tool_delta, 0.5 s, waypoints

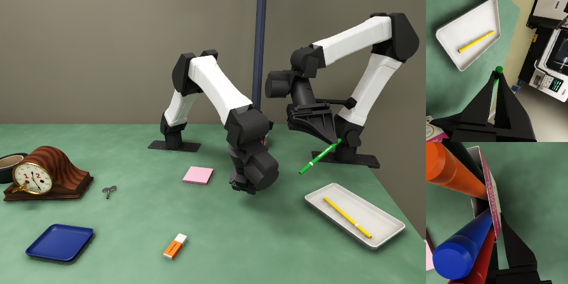R 106 424 622, 21 88 43, 89 1 -45, 11. L 286 308 574, 5 59 -81, -2 -81 -59, 9. Camera 464, -2 46 89, 100 5 0

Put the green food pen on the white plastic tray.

R500500500500500500498 L500492514503507460497
